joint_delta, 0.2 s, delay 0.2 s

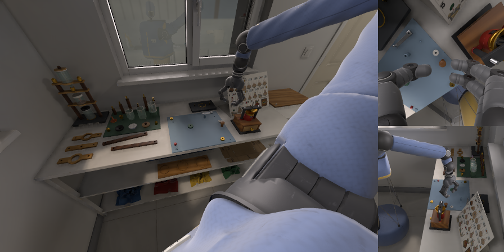R joints 3 124 -24 110 -57 25 -85, 507 -746 183, 5 2 -100, -96 -27 -5, 34, tips 0 -29 158, 15 27 160, -15 28 160. Torso joints 585. Base. Camera 117 -63 628, 57 -48 -66, -65 -76 0

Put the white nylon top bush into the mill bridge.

R411487543494531476369501t500500500i500500500m500500500 B500500500
